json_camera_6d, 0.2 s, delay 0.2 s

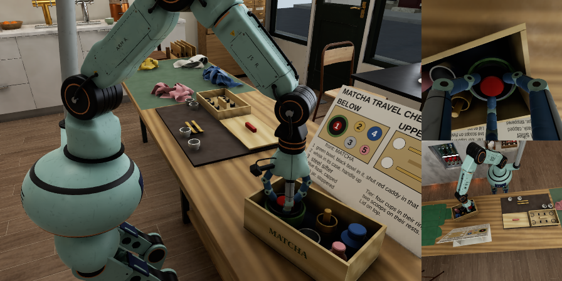R 184 149 783, 2 88 47, 14 -47 87, 47, tips 0 -31 145, 27 15 146, -27 16 145. Base. Camera 583, -2 -88 -47
{"arm": {"position": [0.184, 0.149, 0.783], "rotation": [-0.990, -0.042, 0.132, 0.137, -0.468, 0.873], "gripper": 0.047, "thumb": [0.000, -0.031, 0.145], "index": [0.027, 0.015, 0.146], "middle": [-0.027, 0.016, 0.145]}, "base": [0.000, 0.000, 0.000]}

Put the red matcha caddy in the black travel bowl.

{"arm": {"position": [0.184, 0.138, 0.777], "rotation": [-0.990, -0.043, 0.132, 0.137, -0.468, 0.873], "gripper": 0.070, "thumb": [0.000, -0.043, 0.148], "index": [0.037, 0.022, 0.148], "middle": [-0.037, 0.021, 0.147]}, "base": [0.000, 0.000, 0.000]}
